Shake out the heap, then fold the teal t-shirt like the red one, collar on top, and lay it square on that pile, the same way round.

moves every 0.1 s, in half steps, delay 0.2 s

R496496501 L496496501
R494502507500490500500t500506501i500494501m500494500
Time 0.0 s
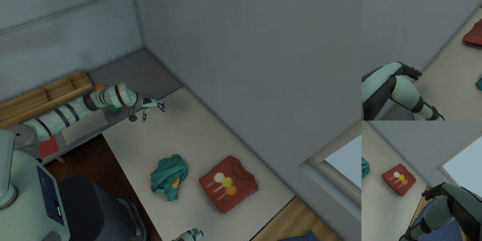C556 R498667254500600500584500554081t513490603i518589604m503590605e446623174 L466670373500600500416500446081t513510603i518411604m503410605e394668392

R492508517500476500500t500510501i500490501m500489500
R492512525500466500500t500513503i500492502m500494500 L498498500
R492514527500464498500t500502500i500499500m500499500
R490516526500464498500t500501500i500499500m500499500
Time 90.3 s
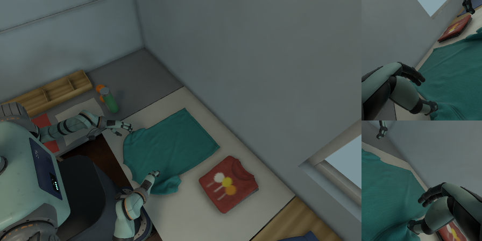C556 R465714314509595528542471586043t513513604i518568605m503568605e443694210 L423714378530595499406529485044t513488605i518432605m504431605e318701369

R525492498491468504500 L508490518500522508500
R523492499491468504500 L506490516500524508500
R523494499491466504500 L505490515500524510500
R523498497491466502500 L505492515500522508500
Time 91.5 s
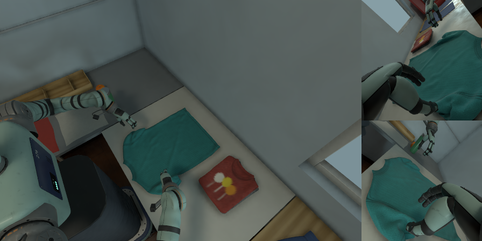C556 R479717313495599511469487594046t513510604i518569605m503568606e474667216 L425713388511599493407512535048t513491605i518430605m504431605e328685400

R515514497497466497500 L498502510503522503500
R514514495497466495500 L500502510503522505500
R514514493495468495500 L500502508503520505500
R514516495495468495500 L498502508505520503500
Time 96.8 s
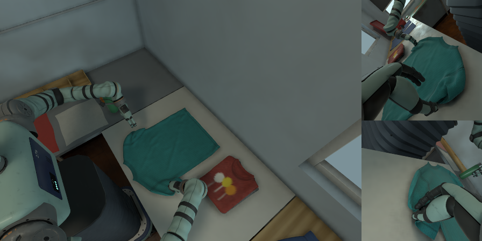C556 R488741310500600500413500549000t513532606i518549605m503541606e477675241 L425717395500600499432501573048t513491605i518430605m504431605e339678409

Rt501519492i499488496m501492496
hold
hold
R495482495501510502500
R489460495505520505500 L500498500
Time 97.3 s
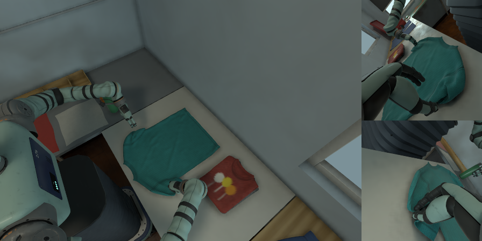C556 R488741310500600500413500549000t513532605i517545605m502539606e477675241 L425716395500600499432501573048t513491605i518430605m504431605e339678409

R484446498506522508500 L498496501
R482444500506522508500 L496496501
R480446507504522507500 L496496501
R478452515503520505500 L497498503
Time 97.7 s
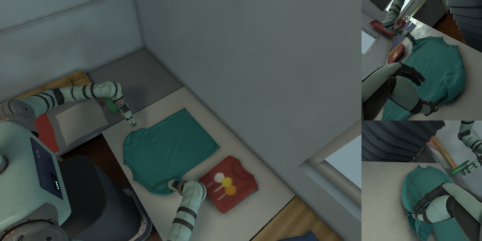C556 R485731310495600504422494562000t513533605i518545605m502539606e477672232 L425716395500600499432500573048t513491605i518430605m504431605e339677409

R476456523501518502500
R473458526501518502500 L498498501
R473460528501516502500 L498496501
R472464530500516500500 L498496501
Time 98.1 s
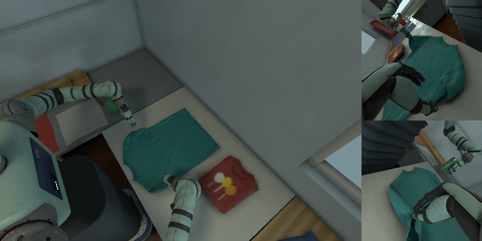C556 R480721315494600506432492573000t513533605i518545605m502539606e478669229 L425717396500600499432500573048t513491605i518430605m504431605e339677409

R471468536499514498500
R468472540497512497500 L498498501
R467478542495510497500
R467482542495508497500 L498498501
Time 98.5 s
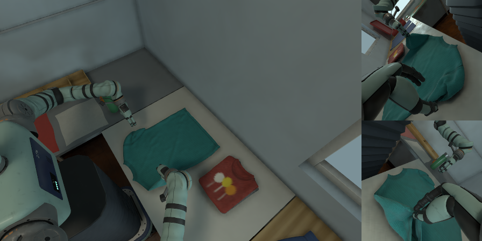C556 R473715323496600505441494580000t513533605i518545605m502539606e480667232 L425716396500600500432500573048t513491605i518430605m504431605e339677409

R467486543495508497500 L498498501
R467490543493508494500 L498496501
R467496543493506494500 L498496501
R469502544493504494500
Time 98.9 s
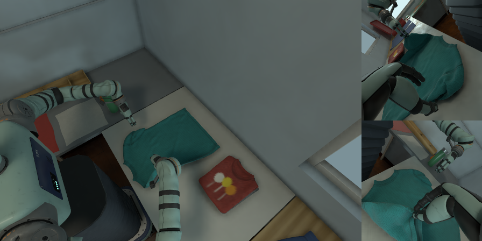C556 R467712333499600499446500584000t513534605i518545605m502539606e482666242 L424716397500600499432500573048t513491605i518430605m504431605e338677409

R469508544493504494500 L498498500
R469510544493504494500 L498498501
R471514542491502494500
R472518541491502494500 L498496500
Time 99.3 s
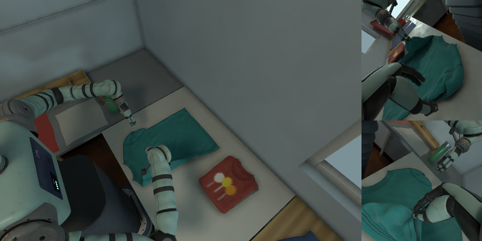C556 R460714343503600493449507585000t513534605i518545605m502539606e482667255 L424717398500600499432500573048t513491605i518430605m504431605e338677409

R472524539493504496500 L498496500
R475528537493504494500 L498496501
R476534533493504494500
R476534531493504494500 L498498500
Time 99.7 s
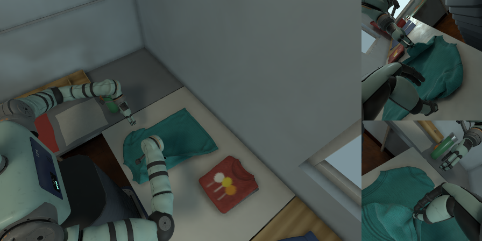C556 R454720352507599486451516586000t513534605i518545605m502539606e478668268 L424716399500600499432501573048t513491605i518430605m504431605e338676409

R479536528493504494500 L498498500
R481540526493502494500 L498496501e505506497
R482542524493502496500 L498496501
R483540521495502497500 L498498501
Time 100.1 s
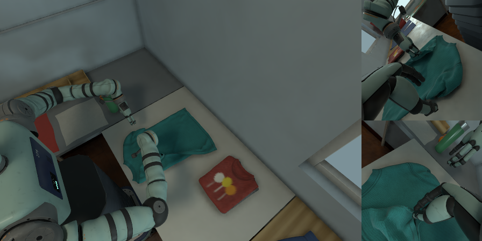C556 R450729359510597480454523586000t513534605i518545605m502539606e472671278 L424716399500600499432501573048t513491605i518430605m504431605e338677409

R491522510499502498500
R498504501
R499498498
hold
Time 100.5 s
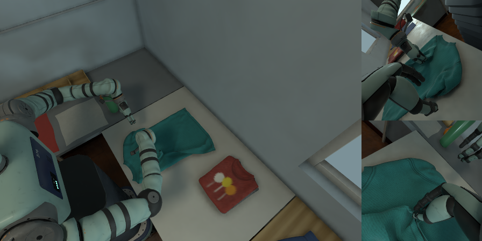C556 R448735362511597477455526586000t513534605i518545605m502539606e468673283 L423717400500600499432501573048t513491605i518430605m504431605e338677409

hold
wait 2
R501498496
hold
R500496498
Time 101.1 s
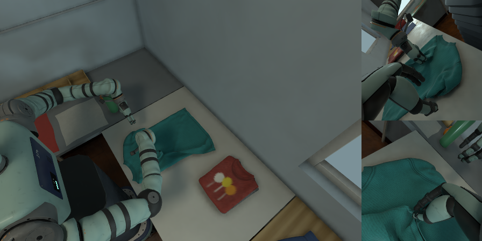C556 R448735362511597477455526586000t513534605i518545605m502539606e468673283 L423717400500600499432501573048t513491605i518430605m504431605e338677409

hold
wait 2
R496500501
R490502506
R487502509
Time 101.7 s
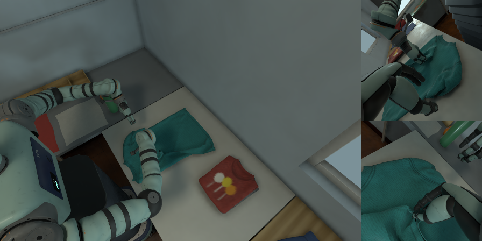C556 R448736362511597477455526586000t513534605i518545605m502539606e468673283 L423717400500600499432501573048t513491605i518430605m504431605e338677409

R489502510
R489502510
R490502508
hold
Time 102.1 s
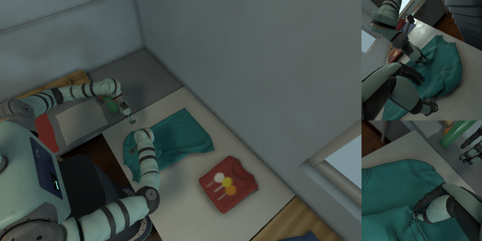C556 R445737365511597477455526586000t513534605i518545605m502539606e466674286 L423717400500600499432501573048t513491605i518430605m504431605e338677409

hold
R499496498
hold
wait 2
Rt501511496i500496498m501500499
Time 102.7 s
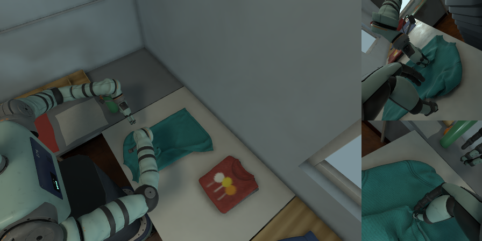C556 R445737366511597477455526586000t513534605i518545605m502539606e465674286 L423717400500600499432501573048t513491605i518430605m504431605e338677409

Rt500494500i500510501m500514501
Rt500479500i500521500m501526500
Rt499475500i500522500m500527499
Rm501518499
Rt500491499
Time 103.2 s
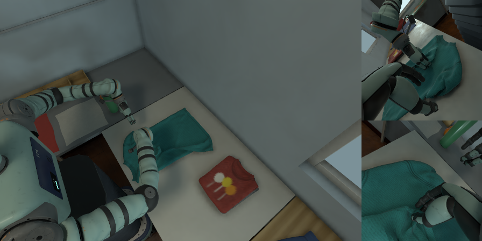C556 R445737366511597477455526586030t513519605i518562606m503561606e465674286 L423717400500600499432501573048t513491605i518430605m504431605e338677409

Rt500497500m501502500
hold
hold
hold
hold
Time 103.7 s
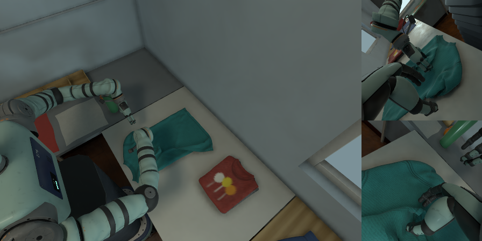C556 R445737366511597477455526586046t512510605i518569605m504569605e465674286 L423717400500600499432501573048t513491605i518430605m504431605e338677409

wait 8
R498466501504500501500 L501502496t500496500i500504500m500505500
R497434505505500503500 L503508495i500505500
R508428500509504504500 L503512495t500495500i500505500m500505500
R527436492513506505500 L503512495502502500500t500499500i500501500m500501500
R545446484513510505500 L502512492t500495499i500504499m500502499
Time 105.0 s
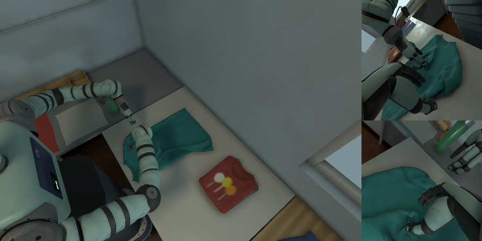C556 R445727367509598481456521587046t512510605i518569605m504569605e469670285 L424719399500600499432501573040t513487605i518435605m504435605e338678408

R557456477515514508500 L502510492500502500500t500499500i500502500m500501500
R562462474517514508500 L501510494500504500500t500496500i500503500m500502500
R564466472515514506500 L503510495t499500500i500500501m500500501
R564470472513512505500 L503510495500502500500
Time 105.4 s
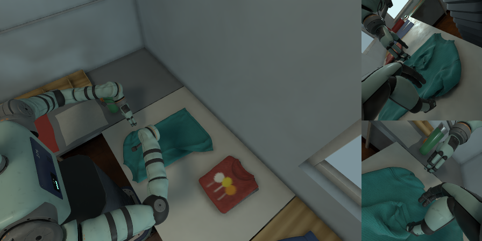C556 R456717363503600492463508593046t512510605i518569605m504569605e476668273 L425722398500600500434500575035t513484605i518437605m504437605e340680407

R566478473511512505500 L501510496500502500500t500501500i500499500
R568486473507512504500 L501510496500504500500
R569492471506512501500 L501510494m500500499
R571494472506512499500 L501510494500502500500
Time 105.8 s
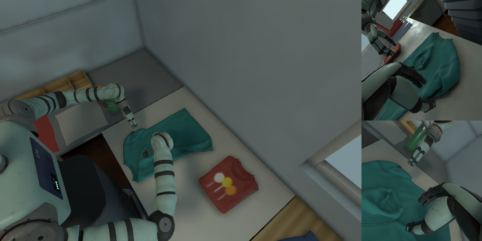C556 R471712358499600500472500596046t512510605i518569605m504569605e480667263 L425725398500600499436500576035t513484605i518437606m504436606e341681406

R571496472504512501500 L499510496
R568498473504512501500 L501508496502502500500
R568498473504512499500 L501508496502504500500
R568496473504510499500 L501510496
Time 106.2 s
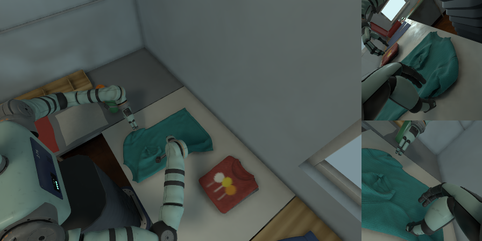C556 R487712352499600504481496598046t512510605i518569605m504569605e482666256 L426728397500600500437500577035t513484605i518437605m504437605e342682405

R568496473504510501500 L501510496500502498500
R568498473504512501500 L501508496500502500500
R564498474504512499500 L501508496500502500500
R539498483
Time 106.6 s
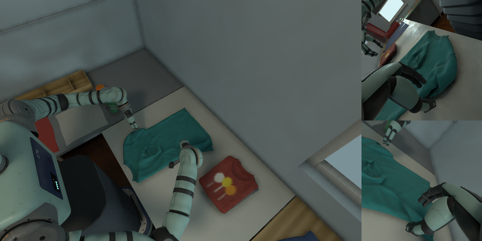C556 R503712347498600507490492599046t512510605i518569605m504569605e483666252 L426731397500600500438500579035t513484605i518437605m504437605e343684404

hold
hold
hold
L499498498
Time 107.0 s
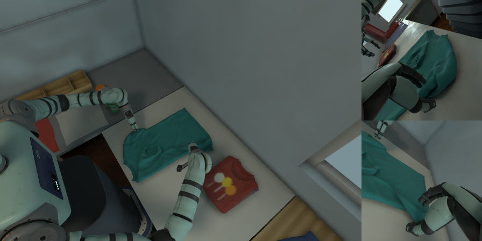C556 R508712345499600508492491599046t512510605i518569605m504569605e483665251 L426731397500600500439500579035t513484605i518437605m504437605e343684404

hold
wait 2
L493506494t500498500i500501500
L487516493t500493499i500505499m500502500
L487518495t500498500i500501500m499500500
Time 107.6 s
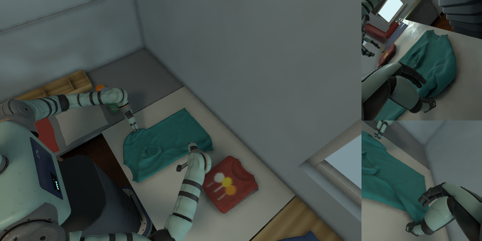C556 R508712345499600508492492599046t512510605i518569605m504569605e483665251 L426732396500600500439500579035t513484605i518437605m504437605e342685404

L487518495t500493499i500505499m500503500
L491520496t500502500i500499500m500501500
L495522497
L497522497
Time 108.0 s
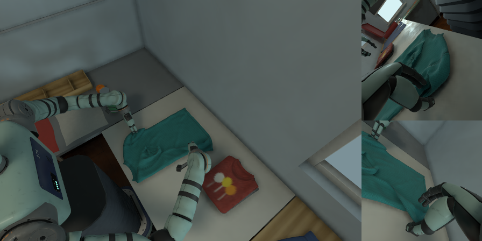C556 R508712345499600508492492599046t512510605i518569605m504569605e483665251 L423737395500600500439500579027t513479604i518441605m503438605e341686402

L499520498
L499512498
hold
Li500499501m500499502
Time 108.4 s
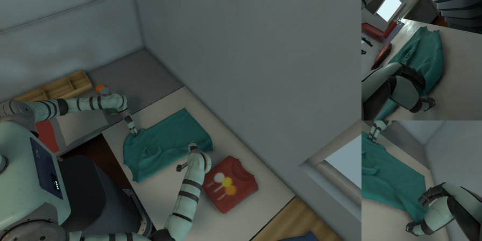C556 R508712345499600508492492599046t512510605i518569605m504569605e483665252 L423741395500600499439501579030t513482604i518440605m504439604e341688400

hold
Lt500498501i500501501m500500502
Lt500496500i500504500m500504501
Lt500495500i500505500
Lt500495500i500506500m500504501
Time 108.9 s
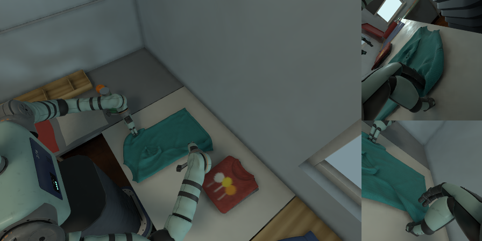C556 R508712344499600508492492599046t512510605i518569605m504569605e483665252 L424741395501600499439501579027t513481605i517441605m503441605e341688400

Lt500496500i500505500m500504501
Lt500496500i500506500m500504501
L495506503t500496500i500506500m500504501
Lt500496500i500506500m500504501
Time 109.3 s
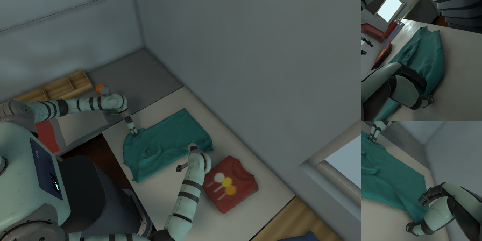C556 R508712344499600509492491599046t512510605i518569605m504569605e483665252 L424741395501600499439501579017t513476605i517447606m503446605e341688400

Lt500496500i500506500m500504501
Lt500495500i500507499m500504500
Lt500495500i500507499m500504500
Lt500495500i500507499m500504500
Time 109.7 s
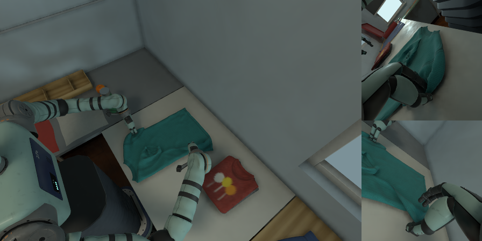C556 R508712344499600509492491599046t512510605i518569605m504569605e483665252 L424741395501600499439501579006t513471605i517453606m504451605e341688400

Lt500495500m500503501
Lt500494500i500500499m500504501
Lt500492499m500499500
Lt501492498i500506498m500501500
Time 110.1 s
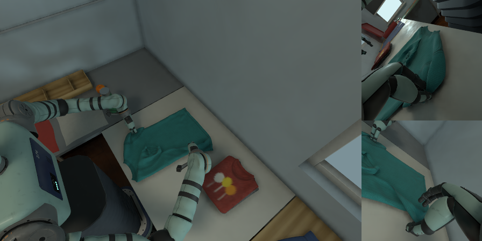C556 R508712344499600508492491599046t512510605i518569605m504569605e483665252 L424741395501600500439501579001t512469606i518457606m504455605e341688400

Lt501485495i499510496m500503499
Lt502480492i499514494m500506498
Lt502478491i498515493
hold
hold
